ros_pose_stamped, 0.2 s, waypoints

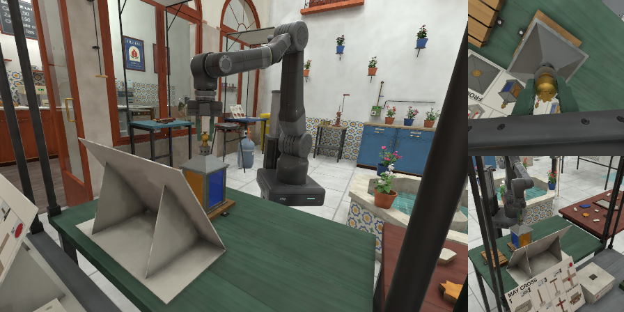R 277 -406 1059, 0 0 -100, 2 100 0, 29. Camera 997 -379 1192, -96 10 -26, 9 99 4
pose: {position: {x: 0.2775, y: -0.4059, z: 1.0587}, orientation: {x: -0.008, y: -1.000, z: 0.000, w: 0.001}}
gripper: {position: 0.0285}

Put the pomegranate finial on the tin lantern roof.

pose: {position: {x: 0.2775, y: -0.4060, z: 1.0572}, orientation: {x: -0.008, y: -1.000, z: -0.001, w: -0.003}}
gripper: {position: 0.0000}
